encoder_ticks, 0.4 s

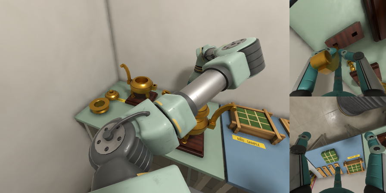R joints 117 16 -86 90 -108 126 122, 452 -33 287, 0 0 -100, 0 100 0, 142, tips 0 -82 147, 71 41 147, -71 41 147. L joints 111 11 115 69 -95 -89 5, 486 553 98, -3 -4 -100, -65 -76 5, 6, tips 0 9 146, 12 -5 146, -11 -4 147. Torso joints 248. Base. Head 74 37. Camera 52 86 519, 22 77 -60, 96 -28 0
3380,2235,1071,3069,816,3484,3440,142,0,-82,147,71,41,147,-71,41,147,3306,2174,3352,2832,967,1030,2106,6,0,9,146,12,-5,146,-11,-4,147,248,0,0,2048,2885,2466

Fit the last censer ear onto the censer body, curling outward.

3380,2235,1071,3069,815,3484,3441,142,0,-82,147,71,41,147,-71,41,147,3423,2208,3271,2914,913,988,2011,0,0,-2,140,-6,2,137,8,3,137,249,0,0,2048,2885,2466
